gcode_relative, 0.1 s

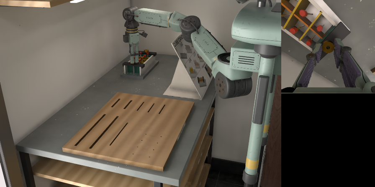R 827 -298 103, 0 0 -100, -75 66 0, 28. Base. Camera 1 1218 690, 42 -81 -42, -89 -45 -3

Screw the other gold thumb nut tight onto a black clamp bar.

G91 G1 X0.0 Y0.0 Z0.0 A0.0 B0.0 C-11.6 S0.2
